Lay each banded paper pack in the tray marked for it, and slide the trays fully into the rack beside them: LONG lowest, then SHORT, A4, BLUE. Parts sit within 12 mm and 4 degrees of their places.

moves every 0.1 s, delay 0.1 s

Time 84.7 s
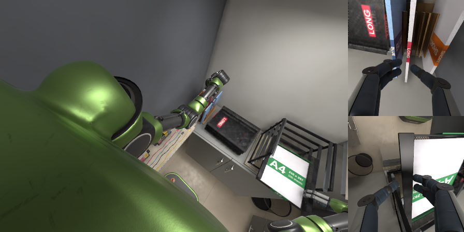C558 R682699239481591538426462555030t500476646i512522646m488523647e594647209 L573677413529594518427510568017t500517645i512483646m488484646e511632327

R473483466501501497500
R458496454501501496500
R449505449502501495500
R445514454500501494500
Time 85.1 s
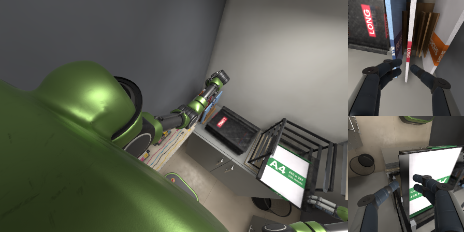C558 R676693230484591538425464555030t500476646i512522646m488523647e587651205 L573677413529594518427510568017t500517645i512483646m488484646e511632327

R445521465498501492500
R454527488495502490500
R465529509493503490500
R482523521494502492500
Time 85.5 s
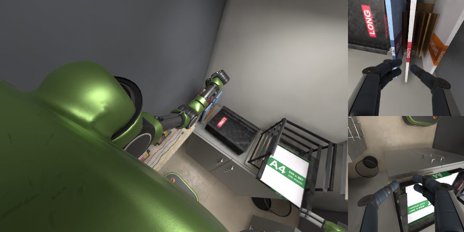C558 R660699219492592537423470557030t500476646i512522646m488523647e567660201 L573677413529594518427510568017t500517645i512483646m488484646e511632328

R497514525496501494500
R512507527499501496500
R522503531502501497500
R530500536504500496500
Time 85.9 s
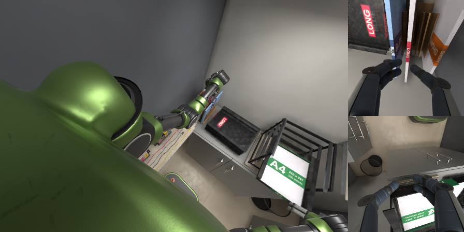C558 R658705227500595532423480560029t500476646i512522646m488523646e562661202 L573677413529594518427510568017t500517645i512483646m488484646e512632327

R533500540505500496500
R534500541505500495500
R532500539505500496500
R527499533m500501501
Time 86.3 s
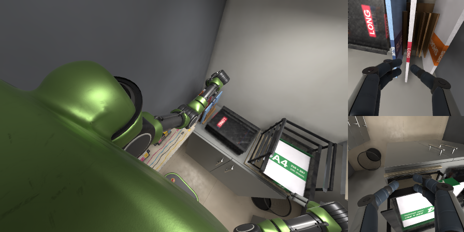C558 R667705237503593536422480559029t500476646i512522646m488522646e568659205 L573677413529594518427510568017t500517645i512483646m488484646e511632328

R521499526502500498500
R515498519
R511499514
R507498509
